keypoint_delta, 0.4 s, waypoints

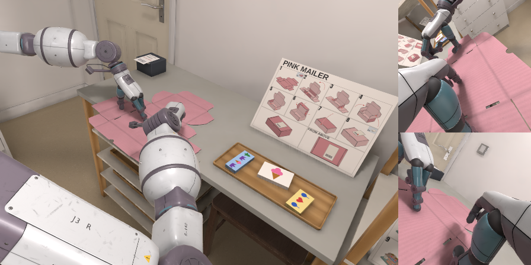R -37 602 822, 11 89 43, 22 -45 87, 41, tips 29 12 134, 24 92 135, 9 54 92. L -218 622 927, 5 100 6, -81 0 58, 83, tips 21 11 151, 21 -129 153, 9 -54 93. Base. Camera 641, 5 60 80, 100 -9 0

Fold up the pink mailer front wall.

R411482458521493509534501481t495512499i500500500m500500500 L500513494502497506487503502t505497501i501500500m500500500 B500500500
